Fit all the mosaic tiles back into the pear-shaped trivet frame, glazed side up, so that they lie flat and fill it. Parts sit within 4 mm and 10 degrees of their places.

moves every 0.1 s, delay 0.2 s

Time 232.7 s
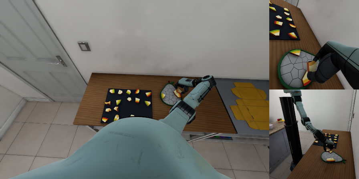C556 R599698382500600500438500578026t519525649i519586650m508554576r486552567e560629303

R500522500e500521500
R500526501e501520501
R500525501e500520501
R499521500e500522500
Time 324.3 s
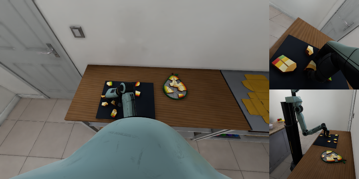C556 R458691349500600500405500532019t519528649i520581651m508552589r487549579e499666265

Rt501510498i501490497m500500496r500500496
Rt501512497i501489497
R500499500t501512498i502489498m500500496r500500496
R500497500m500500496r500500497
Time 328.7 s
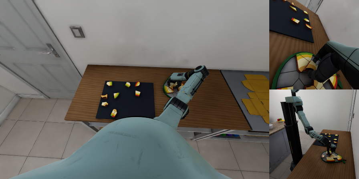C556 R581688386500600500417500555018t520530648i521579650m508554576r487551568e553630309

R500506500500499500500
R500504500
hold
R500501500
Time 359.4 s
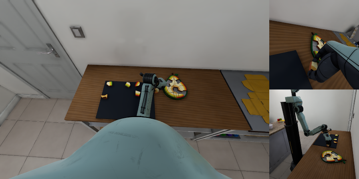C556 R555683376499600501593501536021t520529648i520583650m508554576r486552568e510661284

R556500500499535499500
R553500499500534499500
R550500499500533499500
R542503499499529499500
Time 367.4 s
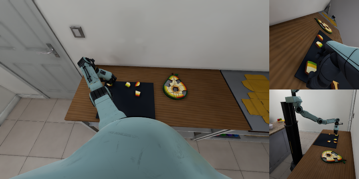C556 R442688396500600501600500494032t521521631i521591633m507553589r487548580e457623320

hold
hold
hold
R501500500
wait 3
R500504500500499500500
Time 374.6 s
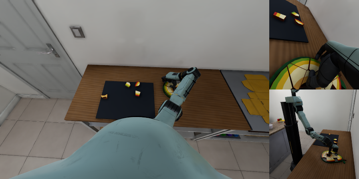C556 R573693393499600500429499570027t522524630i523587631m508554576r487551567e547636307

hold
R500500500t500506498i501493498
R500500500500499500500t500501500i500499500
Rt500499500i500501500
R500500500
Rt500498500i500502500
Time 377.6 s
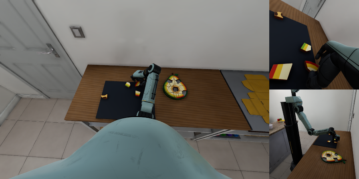C556 R507690395500600500421500561030t521522629i522590631m508552590r487548579e514653300

R500505500t501505499i501495499
R500507500
R500507500t500503500i500497500
R500506500i500498499m500500499
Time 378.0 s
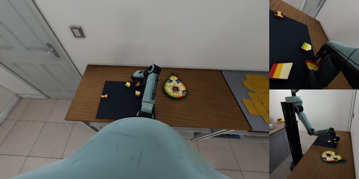C556 R507692395500600500421500561024t522526628i523586630m508552590r487548579e514653299

R500504500t500499500i500499500m499500500
Rt500499500i500499500
Rt501504499i501495499m500500498r500500498
Rt500501500i500499500m501500500r500500501
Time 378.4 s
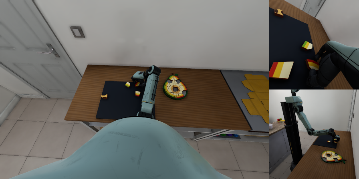C556 R507694395500600500421500561022t522527628i523584630m507552589r487548579e514653299

Ri500501500m500500501r500500501
Rt500500501i500499501
Rt500504501i500496501
hold
Rt500505500i501495500
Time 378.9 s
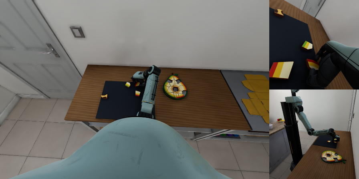C556 R507694395500600500421500561019t522529629i523582630m508552590r487548580e514653299

Rt500502499i501497499
Rt500506497i501493496m500500497r500500497
Rt501510496i502489495m501500496r500500496
Rt501511496i502489495
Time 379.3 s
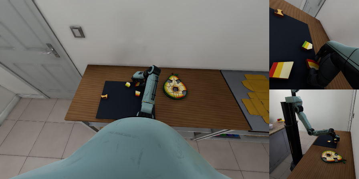C556 R507694395500600500421500561017t522530630i523580631m508552590r487548580e514653299

Rt501512496i502488495m500500496r500500496
R500497500t501512495m500500496
R500494500m500500496r500500497
R501488500m500500496r500501497
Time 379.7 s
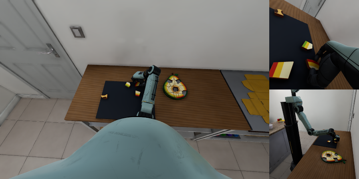C556 R507694395500600500421500561017t522530629i523580631m508552584r487548574e514653299

R503485499500502500500
R508485498500507500500m500500496r500501497
R514488496500514500500
R523492495500522500500m500501497r500501497
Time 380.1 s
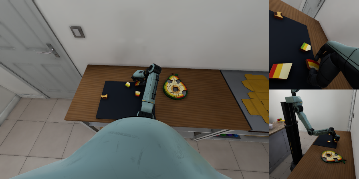C556 R508688395500600500424500565017t523530629i523580631m508552579r487549571e515653299

R530496493500528500500
R536499491500534500500
R539500491500537499500m500501499r500501499
R541500490500538499500
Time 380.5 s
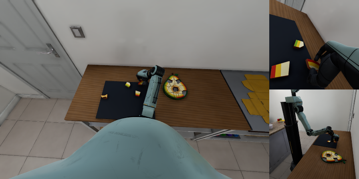C556 R519685392499600500450500587017t523530629i523580631m508553576r487550568e515658290

R541500490500539499500
R541500491500539499500
R541500491500539499500
R541500491500539499500
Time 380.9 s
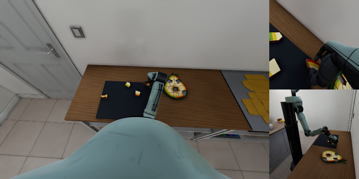C556 R539685388499600500514500599018t523530629i523580631m508554576r487551567e514661282

R541500490500539499500
R541500490499539499500
R541500491499539499500
R541500491499539498500
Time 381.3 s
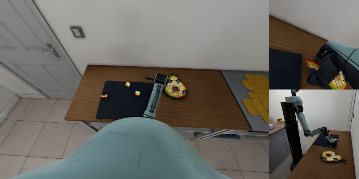C556 R555686384499600500561501579018t523530629i523580631m508554576r487551567e514661283

R540500491499539498500
R541499491499539499500
R541500491499539499500
R541500491499539499500
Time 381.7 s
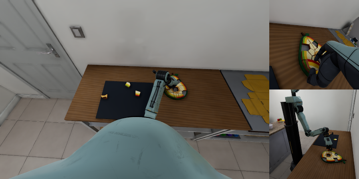C556 R573686380499600501595500531018t523530629i523580631m508554576r487551567e518657292

R541500491499539500500
R539500491499537500500
R536500492499534499500
R532501492499530499500
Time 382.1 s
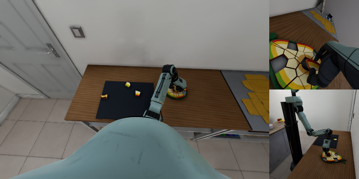C556 R591686376499600501596501473018t523530629i523580631m508554576r487551567e528647305

R527504494499526500500
R520506496500519500500
R513507497500512500500
R506506498500506500500
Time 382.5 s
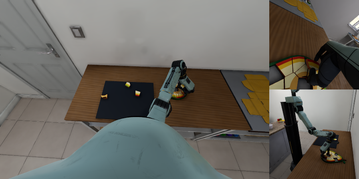C556 R604687373500600500576500435018t523530629i523580631m508554576r487551567e538634315

hold
hold
hold
R500501500500499499500
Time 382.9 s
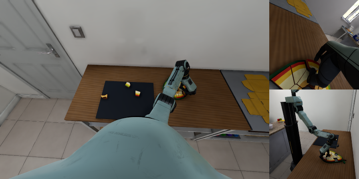C556 R607689372500600500570500429018t523530629i523580631m508554576r487551567e540632316

R500502501500498499500
R498504501
R496506502
R497507501
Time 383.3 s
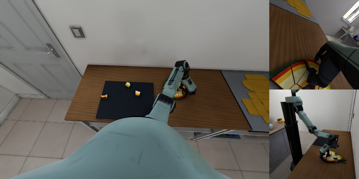C556 R607690373500600500572500430018t523530629i523580631m508554576r487551567e539633316

R499505501
R500503500
hold
hold
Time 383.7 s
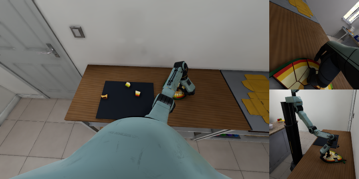C556 R606693373500600500572500430018t523530629i523580631m508554576r487551567e539632316

R501500500t500509496i501491496
R501501501t500503499i500497499
Rt500499500i500501500
hold
Rt500498500i500501500
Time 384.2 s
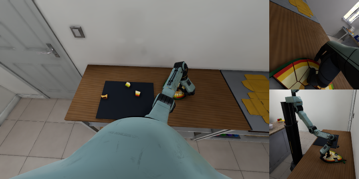C556 R606693373500600500572500430018t523530629i523580631m508554576r487551567e539632316

Rt500497500i500504500m500499504r500499504
R500497500t500497500i500505500m500498508r500497507
R500493500m500498509r500498509
R499488500500499501500m500500508r500499507
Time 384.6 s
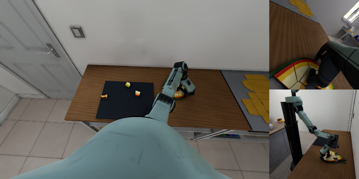C556 R606693373500600500572500430022t523527629i523584631m508553580r487550571e539632316

R498486500500498501500m500501506r500500505
R493487499500493500500t500500499
R486490500500486500500m500500502r500500502
R479494499500479500500
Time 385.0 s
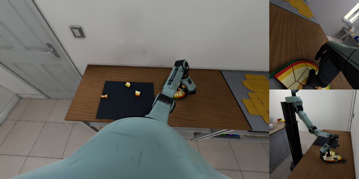C556 R605688373500600500574501432024t523527629i523586631m508553588r487549578e538634315

R475498499500474500500
R472501499500470500500
R469501499500467500500
R466501499500465500500
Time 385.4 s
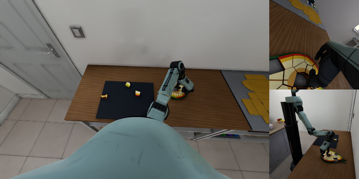C556 R596685373500600500592500461024t523527628i523586631m508552589r487549580e528647304

R464500499500462500500
R463500499500461500500
R462501499500460500500
R462501499500460501500
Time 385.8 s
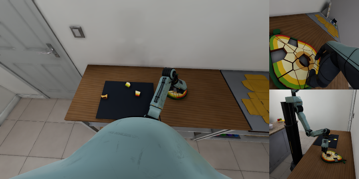C556 R579685373500600500597500523024t523527628i523586631m508552589r487549580e518658288

R463500499501460501500
R463500500501460501500
R462501500500460501500
R463501500500460501500
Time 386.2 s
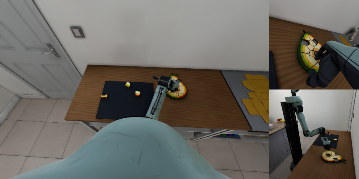C556 R564685372501600500572499569024t523527628i523586631m508552589r487549580e513663275

R463501499500460502500
R463501499500460502500
R462501500500460502500
R462501500500460501500
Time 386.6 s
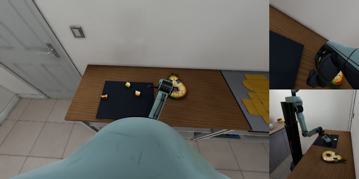C556 R548685372501600500520500598024t523527628i523586631m508552589r487549580e512665271

R463500500499460501500
R463500500499460502500
R463500500499459502500
R462501499499459502500
